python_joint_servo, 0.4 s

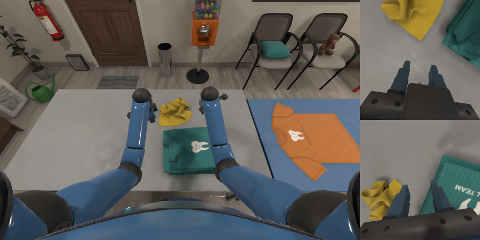R joints -11 22 94 -11 -102 -115, 606 -158 955, 27 -13 -95, -83 -54 -16, 44. L joints -7 20 98 -2 -106 -61, 579 164 951, 21 1 -98, -90 -39 -19, 41. Torso joints 717. Base. Head 0 56. Camera 101 0 1631, 56 0 -83, 0 -100 0
right.servo_j([-0.186, 0.390, 1.642, -0.186, -1.779, -2.003])
right.gripper.move(0.044)
left.servo_j([-0.116, 0.348, 1.716, -0.031, -1.858, -1.064])
left.gripper.move(0.041)
torso.move(0.717)
base.move(0.000, 0.000, 0.000)
head.move(0.000, 0.977)

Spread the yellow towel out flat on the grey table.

right.servo_j([-0.242, 0.491, 1.485, -0.206, -1.711, -2.201])
right.gripper.move(0.041)
left.servo_j([-0.141, 0.427, 1.603, -0.035, -1.827, -1.210])
head.move(-0.002, 0.978)
